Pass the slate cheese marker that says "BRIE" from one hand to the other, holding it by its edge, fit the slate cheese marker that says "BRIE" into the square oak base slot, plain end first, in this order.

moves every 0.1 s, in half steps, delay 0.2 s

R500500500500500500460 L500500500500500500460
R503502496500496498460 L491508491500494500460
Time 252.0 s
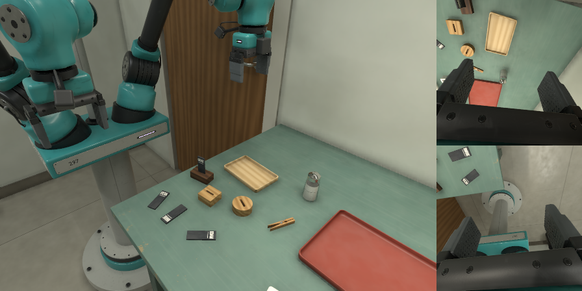C532 R431561359500600501427501431094 L521553426500600500572500569094

R507504493501488494460 L477518475500486500460
R510506487500480488500 L461532458500478500464
R514506484500474484500 L449542447500470500500
R515506480500470484500 L444548440500466500500
R517508480498468484500 L446548440500466500500
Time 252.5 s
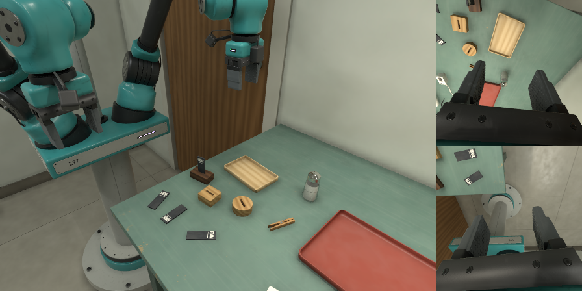C532 R432562357506600501436505424058 L514558419500600500563500578060

R517508480498468482500 L447548442500464500500
R517508480500468482500 L449548447500464500500
R515506482500470482500 L450548449498466500500
R517506482500470482500 L454548451498464500500
R515508480500468484500 L456546454500464500500
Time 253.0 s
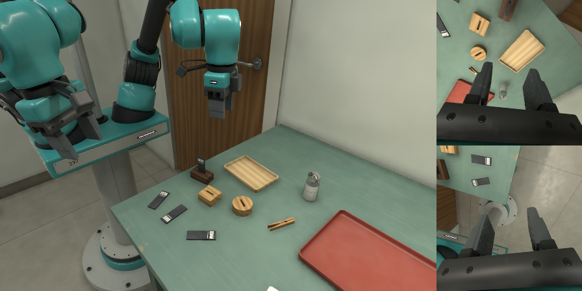C532 R437564352522597506463514408050 L500571403500600500533500594047

R517508482500468484500 L460546456500464500500
R517506482500468482500 L461546458498464500500
R517506482500468482500 L465546461500466500500
R515508482500470482500 L467546463500466500500
R515508482500470482500 L468544465498464500500
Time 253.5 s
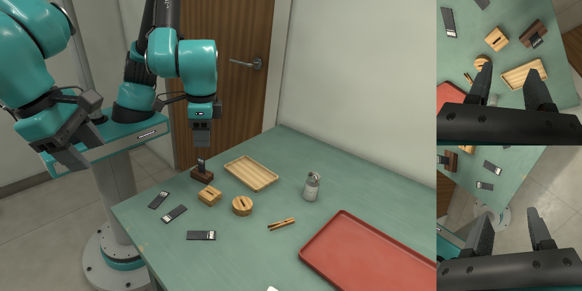C532 R442566347535592515495518402050 L488584391501600500499500600047

R515506482500468484500 L470544470498464500500
R515508482500468484500 L472544472500466500500
R514506484500468482500 L475544474500466500500
R512508484500470482500 L479542475500464500500
R512506484500470484500 L481542479500464502500
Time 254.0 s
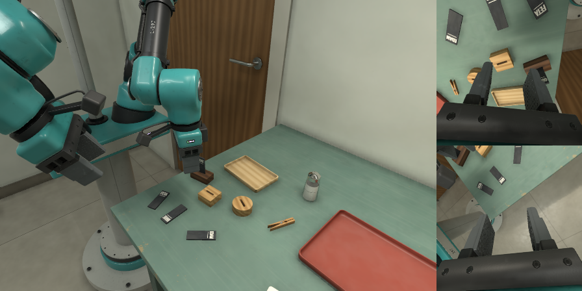C532 R446568342544586527527516405050 L480597382501600500466500594047

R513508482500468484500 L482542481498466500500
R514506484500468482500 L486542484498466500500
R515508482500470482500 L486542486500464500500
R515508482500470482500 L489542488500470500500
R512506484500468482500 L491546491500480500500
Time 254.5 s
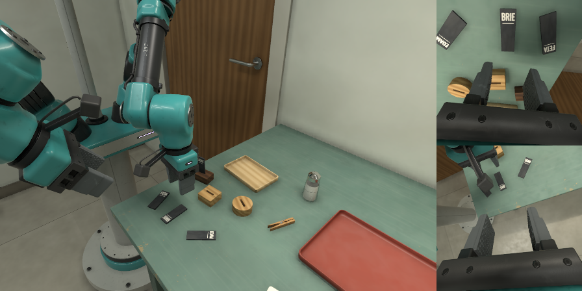C532 R450569337548578541556509418050 L475609376500600500436500577047

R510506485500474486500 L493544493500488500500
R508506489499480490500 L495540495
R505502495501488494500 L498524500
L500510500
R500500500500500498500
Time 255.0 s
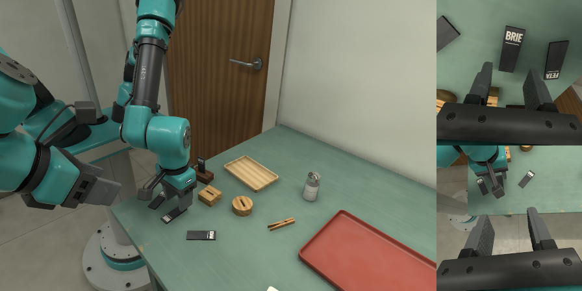C532 R453571334546571553575500434050 L473620374500600500426500567047

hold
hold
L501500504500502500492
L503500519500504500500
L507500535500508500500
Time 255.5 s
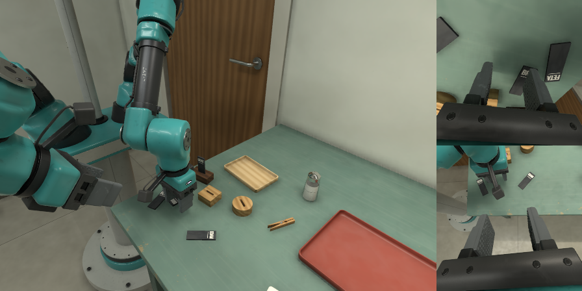C532 R453571333547570554576500435050 L473620374500600500426500567046

L510504548500518500500
L509512552500522500500
L507518535500514500500
L504524517
L499522506
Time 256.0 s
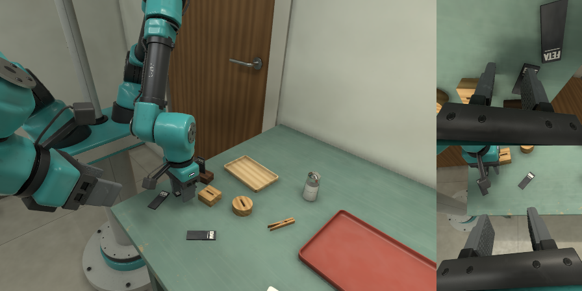C532 R453571333547570554576500434050 L475622385500600500435500576039

L500514500
L500508500
L500508500500500500500
hold
hold
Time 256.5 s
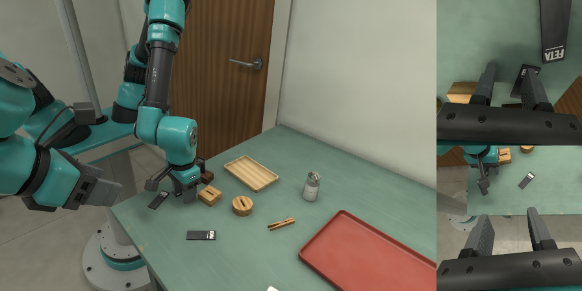C532 R453571333547570553576500434050 L476625386500600500436500577038

L500500500
L500492502
L502484514498504498500
L506484527498506500500
L507492535500504500500
L507500535500504500500
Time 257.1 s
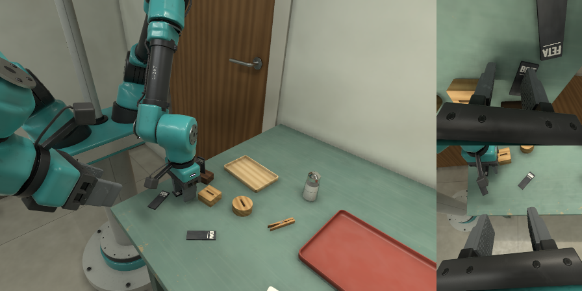C532 R453571333547570554576500434050 L476624388500600500437500578039

L505508525500504500500
L502510512
hold
hold
hold
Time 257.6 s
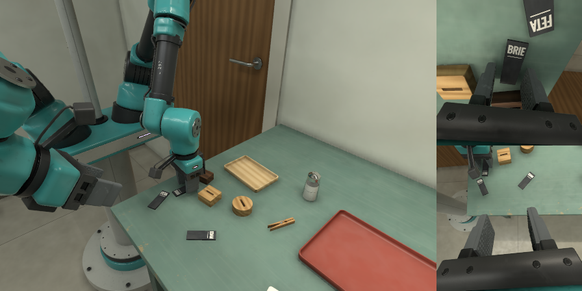C532 R453571333547570554576500434050 L477624395500600500440500580039

L498506500
L498512500502502500496
L500510500
L500506500
hold
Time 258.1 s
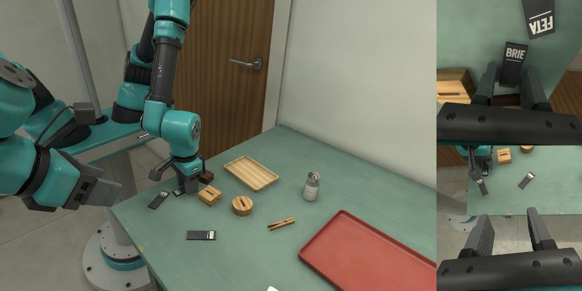C532 R453571333547570553576500434050 L477626395500600501440500580035

hold
L500500500500500500482
hold
hold
hold
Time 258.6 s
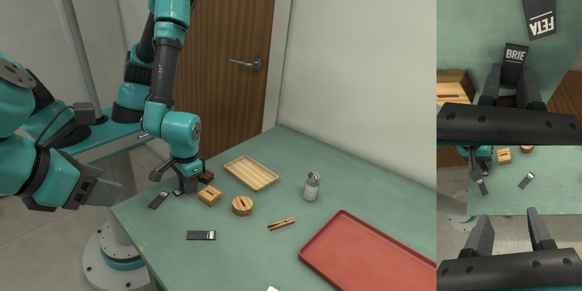C532 R453571333547570553576500434050 L477626395500600501440500580024

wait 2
R514502512 L500480500495498503490
R529504526 L500458498493496507500
R543508540 L505446493486494516500
R552510549 L506442487479492523500
R555512554 L512442486476492525500
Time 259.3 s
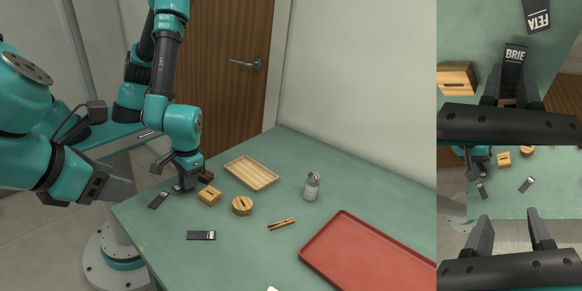C532 R457572337547570554576500435050 L477620395496600496439500579024

R553512554 L517446482478492527500
R555512552 L523454477478492527500
R553514552 L528456474476490527500
R553518552 L534462472476490527500
R553518552 L539464467476492527500
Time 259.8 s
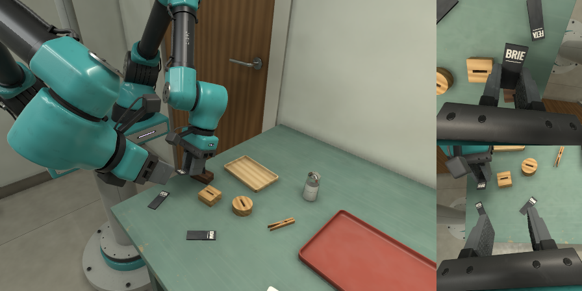C532 R472575352546571553576500434050 L482606390474593473432502573024

R553522552 L546470462476492527500
R550526549 L550474462476492527500
R539526540 L543482468479492521500
R526520528 L532488476486494516500
R513512512 L518496488
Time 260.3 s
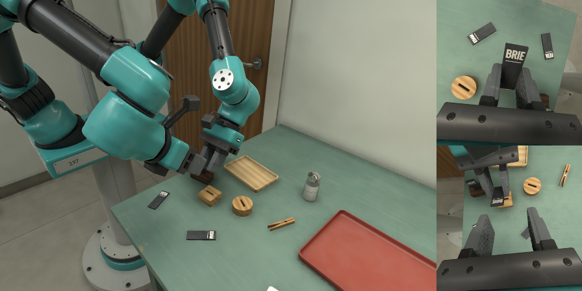C532 R486581366546571554576500435050 L493597380456575451426501567024

R504502503 L506500497498500502500
hold
hold
R509512509
R517524521
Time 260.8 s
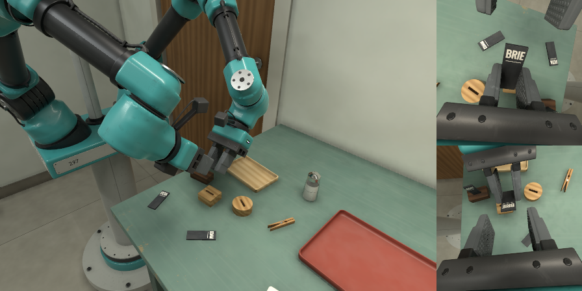C532 R489583369546571553575500434050 L497596378454571447425500566024

R521532527
R521534525500500500489
R518526519
R511516512
R503506505
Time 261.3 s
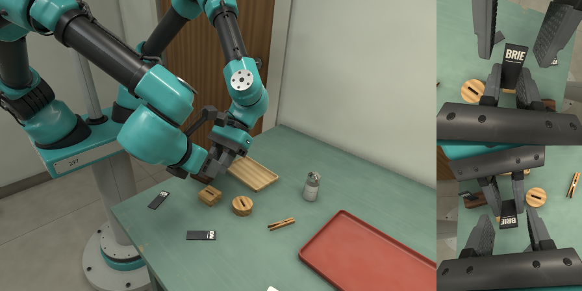C532 R494591375546571554576500434039 L497596378454571447425500566024

R502502502
hold
R500500500500500500478
hold
hold
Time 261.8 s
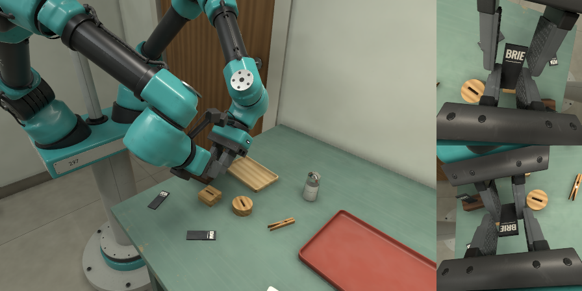C532 R494592376546571553575500434038 L497596378454571447425500566024

hold
hold
hold
R500500500500500500490
L500500500500500500500
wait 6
L500500500500500500511
hold
hold
hold
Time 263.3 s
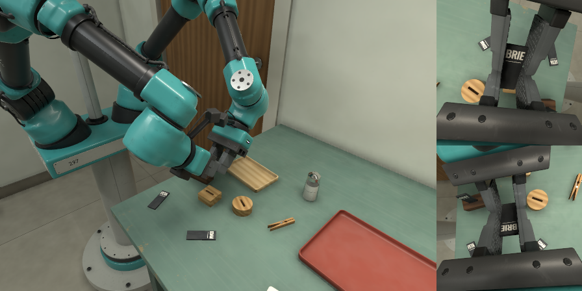C532 R494592376546571554576500434024 L497596378454571447425500566026

R500500502495500503500 L505492509500500500540
R501500508491500509500 L517480521500500500540
R502502516484500512500 L533468539502500498540
R501504520479500517500 L549460555507500495540
R501504520475500521500 L557458568509500491532
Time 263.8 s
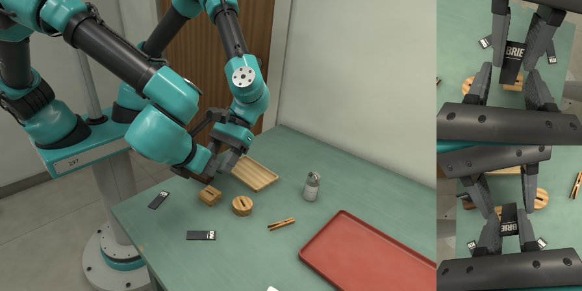C532 R494592377544574551576500434024 L498594380454571447424500566053

R502508518475500521500 L559464571511500491500
R502508518475500521500 L561468573511500491500
R500512516475500523500 L559472573509500491500
R500514514475500523500 L560474575507500493500
R501516510475500521500 L560478575507500493500
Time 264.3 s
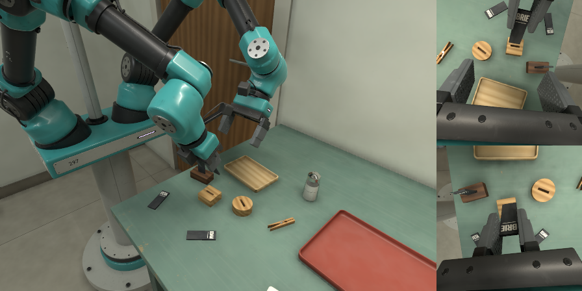C532 R494594382529590533576500435024 L513584398459578453424500565094

R499518508475498521500 L555480568507500493500
R499518506475498521500 L542486550507500495500
R499520504477500519500 L524492530
R499520504480500515500 L511498512
R498522502486500512500
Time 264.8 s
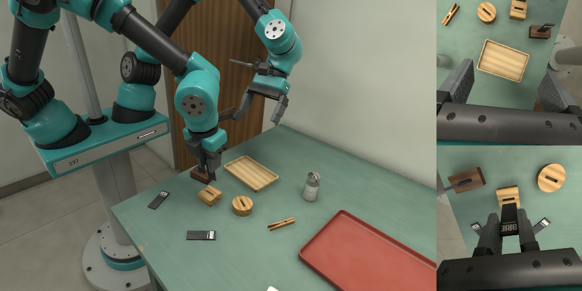C532 R494598384509599511576500436024 L528578417464583458424500565094

R498526502
R500520502
R500508500
hold
R500500500
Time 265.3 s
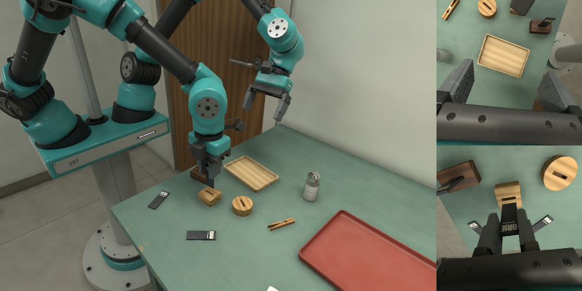C532 R493604385500600500576500435024 L529577419464583458424500565094

hold
R500502500
R496506499500502498500
R496508499
R498510500
R500512500
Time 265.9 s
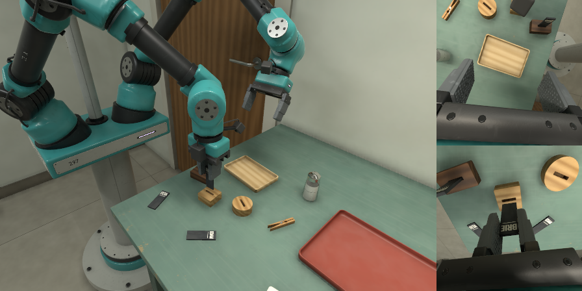C532 R493605385501600501576500435024 L529577419464583458424500565094

R498510500
R498510500
R500510500
R500512500
R500510500
